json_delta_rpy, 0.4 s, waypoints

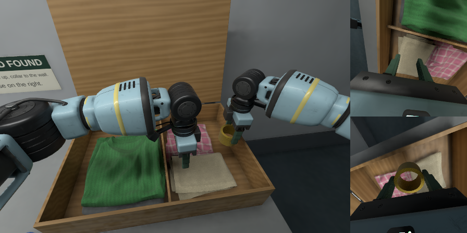R 574 -209 172, 4 1 -100, -100 -3 -4, 71. L 454 -26 184, -3 -4 -100, 99 15 -3, 44. Base. Head 0 40. Camera 151 0 605, 77 0 -64, 0 -100 0

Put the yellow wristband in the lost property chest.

{"right": {"position": {"x": 66.5, "y": 2.0, "z": -26.5}, "rotation": {"roll": 0.1, "pitch": -0.7, "yaw": 6.7}, "grip": 0.62}, "left": {"position": {"x": -0.1, "y": 0.0, "z": -0.1}}, "head": {"pan": 0.0, "tilt": 0.2}}
